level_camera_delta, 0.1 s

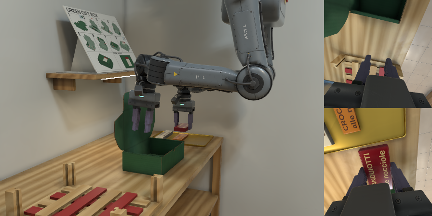R 104 334 1554, 0 100 0, 93 0 -37, 56. L -66 244 1104, -10 100 -2, 92 8 -37, 34. Base. Camera 1241, 0 16 99, 100 -1 0

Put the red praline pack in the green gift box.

R467493459500502500498 L500500500 B500500500
